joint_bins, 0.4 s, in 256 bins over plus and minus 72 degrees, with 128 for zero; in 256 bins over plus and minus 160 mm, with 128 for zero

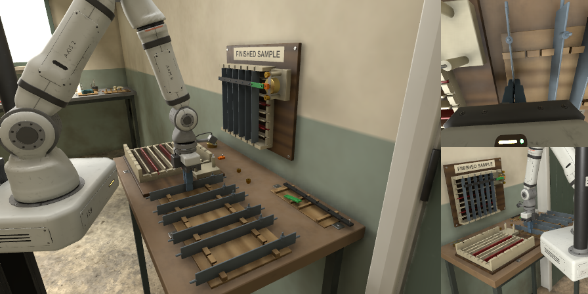R joints -23 30 135 1 15 -4, 397 146 13, 0 0 -100, 45 -89 0, 2. Torso joints 518. Base. Camera 493 -622 423, 1 94 -34, 100 -2 -3

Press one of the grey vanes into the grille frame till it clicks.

125 113 127 127 143 131 1 128 128 128 128
